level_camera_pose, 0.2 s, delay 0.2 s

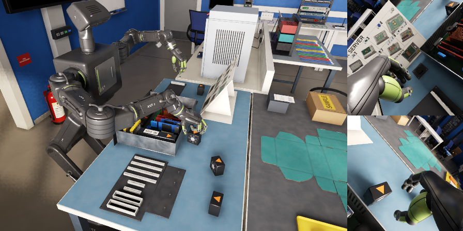R 109 639 828, 12 99 1, 99 -12 5, 52, tips 15 13 125, 24 80 125, 6 81 125, -10 40 66, -21 39 60. L 45 553 1327, 1 100 0, -84 1 54, 13, tips 15 -33 125, 24 -61 125, 7 -61 125, -10 -40 66, -22 -39 60. Base. Camera 745, 2 56 83, 100 -3 0
R527660457512599501599488505052t500500500i500500500m500500500r500500500l500500500 L511638582501600500416501554013t500500500i500500500m500500500r500500500l500500500 B500500500

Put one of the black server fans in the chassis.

R542662436517599503597483518051r500499499 Lr500500499
